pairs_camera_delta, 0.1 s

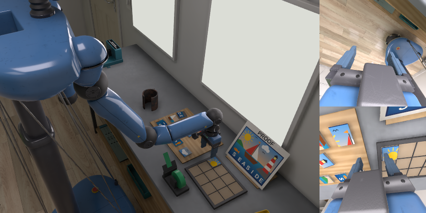R 241 216 1366, 0 77 64, 52 55 -66, 64. L -589 -96 1811, -1 76 65, 75 43 -50, 94. Base. Camera 1092, 1 -76 -64

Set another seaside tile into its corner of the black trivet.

R: position x=-22 y=-30 z=+29 rotation rx=+0.3 ry=-2.0 rz=-1.4 | L: position x=+0 y=+0 z=+0 | base forward=+0 left=+0 turn_left=+0.0
